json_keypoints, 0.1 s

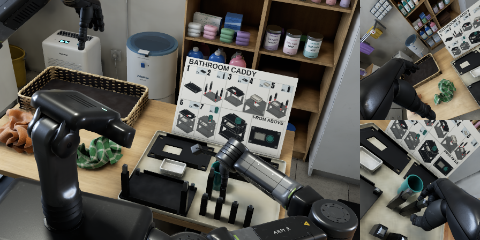R 510 -255 101, 0 -1 -100, 100 -5 0, 21, tips 15 21 124, 16 72 126, 7 43 74, -10 40 66, -21 39 59. L 489 152 524, 0 0 -100, -100 0 0, 96, tips 15 12 123, 21 -106 124, 4 -106 125, -13 -107 122, -28 -104 102. Base. Camera -421 -273 996, 79 15 -59, 23 -97 6
{"right": {"points": [509.5, -254.3, 220.9, 489.0, -254.1, 100.9, 530.2, -256.3, 101.0], "thumb": [15.1, 21.3, 124.4], "index": [15.6, 71.7, 125.8], "middle": [6.7, 43.3, 73.9], "ring": [-9.7, 39.9, 65.7], "little": [-21.4, 39.0, 59.5]}, "left": {"points": [488.9, 152.4, 644.3, 431.2, 152.3, 524.2, 547.2, 152.4, 524.5], "thumb": [15.1, 12.0, 123.1], "index": [21.1, -105.7, 124.2], "middle": [4.0, -106.2, 125.3], "ring": [-12.5, -106.9, 121.5], "little": [-28.1, -104.4, 102.2]}, "base": [0.0, 0.0, 0.000]}

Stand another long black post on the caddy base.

{"right": {"points": [509.5, -254.6, 221.1, 491.8, -254.5, 101.1, 527.6, -256.4, 101.1], "thumb": [15.1, 25.3, 124.4], "index": [15.6, 66.7, 125.8], "middle": [6.3, 44.0, 73.3], "ring": [-9.8, 40.2, 65.1], "little": [-21.0, 39.1, 59.2]}, "left": {"points": [489.1, 152.8, 644.2, 431.5, 152.4, 524.0, 547.5, 152.5, 524.3]}, "base": [-0.1, 0.1, 0.000]}
